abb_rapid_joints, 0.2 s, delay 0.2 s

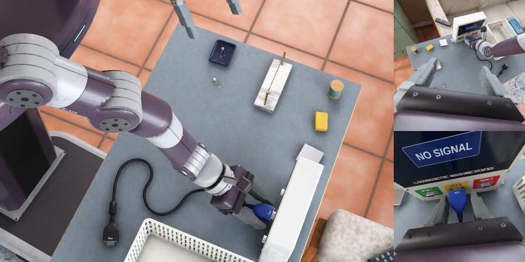R joints -33 92 26 41 39 -34 164, 585 69 35, 78 7 -62, 10 -100 1, 48. L joints 43 -1 49 129 108 43 4, 342 272 333, 63 -32 -71, -44 -90 1, 94. Torso joints 850. Base. Camera 657 -403 1341, -20 40 -90, 88 48 2
T_ROB_R: MoveAbsJ [-32.7,92.2,25.6,41.0,38.7,-34.1,164.3], vmax, fine, tool0;
T_ROB_R: g_MoveTo 47.8;
T_ROB_L: MoveAbsJ [43.1,-1.4,48.7,128.8,107.5,43.1,4.3], vmax, fine, tool0;
T_ROB_L: g_MoveTo 94.0;
Set_torso [849.7];
Set_base [0.0,0.0,0.0];

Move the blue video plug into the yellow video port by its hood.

T_ROB_R: MoveAbsJ [-32.8,91.4,26.2,41.6,38.8,-34.5,164.5], vmax, fine, tool0;
T_ROB_R: g_MoveTo 59.7;
T_ROB_L: MoveAbsJ [43.0,-1.2,48.7,128.6,107.5,43.1,4.3], vmax, fine, tool0;
Set_base [-0.3,-0.1,0.0];
